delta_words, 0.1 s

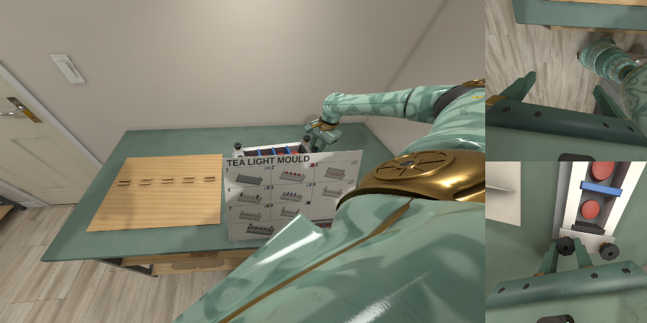R 321 498 511, 0 100 1, -53 0 85, 31. L -417 270 -9, 0 100 0, 99 0 -13, 110. Base. Head -37 49. Camera 1467, 0 75 66, 100 0 0

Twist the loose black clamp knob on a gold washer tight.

R left 2 up 1 cw 27 close 31 L right 0 B500500500 E500500
